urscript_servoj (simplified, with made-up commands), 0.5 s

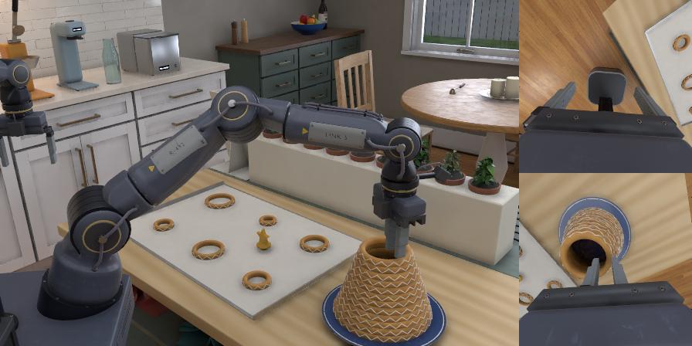R joints 72 40 -54 49 39 84 -36, 17 -776 191, 0 0 -100, -96 -27 0, 22. L joints -34 28 -6 88 -15 74 34, 443 49 275, 0 0 -100, 0 -100 0, 110. Torso joints 504. Base. Camera -877 -462 728, 93 -5 -37, -8 -100 -4
right: servoj([1.2627, 0.6903, -0.9391, 0.8602, 0.6842, 1.4617, -0.6315])
right: rq_move(204)
left: servoj([-0.5942, 0.4972, -0.1062, 1.5354, -0.2657, 1.2929, 0.5932])
left: rq_move(0)
set_torso([0.504])
set_base([0.000, 0.000, 0.0000])

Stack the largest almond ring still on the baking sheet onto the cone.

right: servoj([0.8496, 0.5193, -1.0212, 1.1901, 0.5431, 1.2839, -0.5855])
right: rq_move(111)
left: servoj([-0.5945, 0.4979, -0.1062, 1.5365, -0.2659, 1.2912, 0.5941])
set_base([0.000, 0.000, -0.0002])
